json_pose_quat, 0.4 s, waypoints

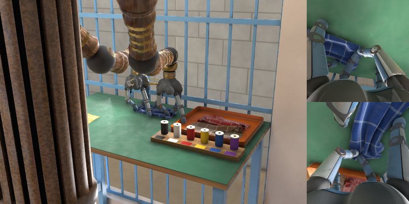R 754 37 0, 0 0 -100, 87 -48 0, 0, tips 0 -10 176, 127 0 172, 0 8 174, -118 1 176. L 753 218 0, 0 0 -100, -87 48 0, 0, tips 0 11 176, 116 0 177, -1 -6 173, -116 0 176. Base. Camera -651 -724 618, 81 49 -33, 51 -86 -2
{"right": {"position": [0.754, 0.037, 0.000], "rotation": [0.001, -0.861, -0.508, 0.001], "gripper": 0.000, "thumb": [0.000, -0.010, 0.176], "index": [0.127, 0.000, 0.172], "middle": [0.000, 0.008, 0.174], "ring": [-0.118, 0.001, 0.176]}, "left": {"position": [0.753, 0.218, 0.000], "rotation": [0.000, -0.508, 0.862, 0.002], "gripper": 0.000, "thumb": [0.000, 0.011, 0.176], "index": [0.116, 0.000, 0.177], "middle": [-0.001, -0.006, 0.173], "ring": [-0.116, 0.000, 0.176]}, "base": [0.000, 0.000, 0.000]}

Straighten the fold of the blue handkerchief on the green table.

{"right": {"position": [0.754, 0.037, 0.014], "rotation": [0.001, -0.862, -0.507, 0.001], "thumb": [0.000, 0.002, 0.168], "index": [0.128, 0.000, 0.172], "middle": [0.000, -0.009, 0.163], "ring": [-0.114, 0.000, 0.177]}, "left": {"position": [0.752, 0.218, 0.015], "thumb": [0.000, -0.008, 0.163], "middle": [0.000, 0.016, 0.157], "ring": [-0.116, 0.000, 0.177]}}
